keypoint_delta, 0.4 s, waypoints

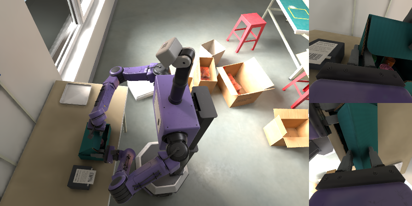R -275 1094 517, -21 98 1, -98 -21 5, 49. L -283 1155 410, -100 0 6, 6 1 100, 16. Base. Camera 2061, 6 82 57, 100 -7 0

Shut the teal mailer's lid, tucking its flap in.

R500502500496498501505501500 L560493482502510515499508493 B500500500
